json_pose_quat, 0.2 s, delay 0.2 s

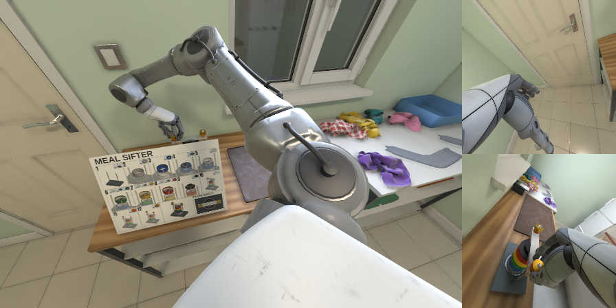R 638 -326 201, 0 1 -100, -82 -57 0, 24, tips 15 29 135, 26 69 136, 7 70 136, -11 43 71. L 490 450 371, 0 0 -100, -100 0 0, 104, tips 9 10 133, 25 -112 135, 6 -113 135, -11 -113 131. Base. Head -51 45. Camera 106 -62 626, 44 -55 -71, -78 -62 0
{"right": {"position": [0.638, -0.326, 0.201], "rotation": [0.002, -0.886, 0.463, 0.003], "gripper": 0.024, "thumb": [0.015, 0.029, 0.135], "index": [0.026, 0.069, 0.136], "middle": [0.007, 0.070, 0.136], "ring": [-0.011, 0.043, 0.071]}, "left": {"position": [0.490, 0.450, 0.371], "rotation": [0.002, 0.707, -0.707, 0.000], "gripper": 0.104, "thumb": [0.009, 0.010, 0.133], "index": [0.025, -0.112, 0.135], "middle": [0.006, -0.113, 0.135], "ring": [-0.011, -0.113, 0.131]}, "base": [0.000, 0.000, 0.000], "head": [-0.898, 0.787]}

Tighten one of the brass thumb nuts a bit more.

{"right": {"position": [0.637, -0.326, 0.201], "gripper": 0.006, "thumb": [0.018, 0.058, 0.124], "index": [0.024, 0.056, 0.131], "middle": [0.007, 0.057, 0.130], "ring": [-0.011, 0.043, 0.068]}, "left": {"rotation": [0.001, 0.707, -0.707, 0.000]}, "head": [-0.895, 0.786]}
